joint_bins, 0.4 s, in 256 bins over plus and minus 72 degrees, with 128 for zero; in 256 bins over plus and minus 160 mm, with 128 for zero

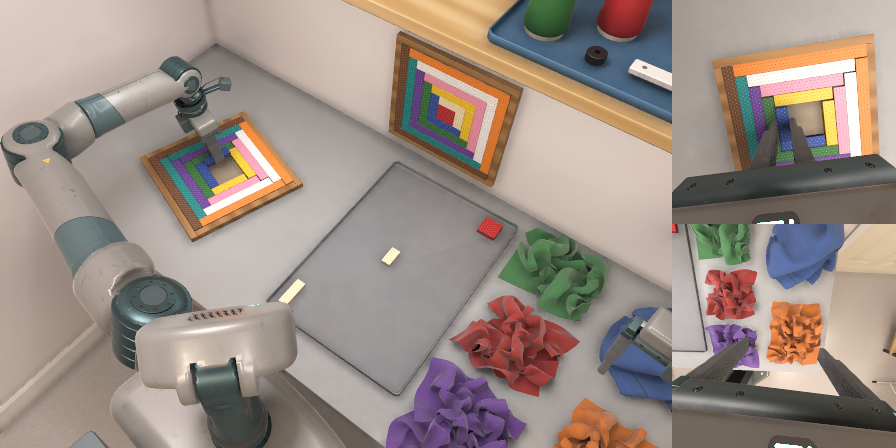R joints 109 58 -86 112 -73 104 -124, 520 -333 282, 0 0 -100, 0 -100 0, 128. L joints 71 86 -80 85 92 -73 -14, 497 697 39, 13 -3 -99, -22 -98 0, 21. Torso joints 630. Camera -31 -240 1172, 42 41 -81, 70 -72 -1

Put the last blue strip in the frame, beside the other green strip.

128 128 128 128 128 128 128 255 129 121 128 121 124 116 129 0 128
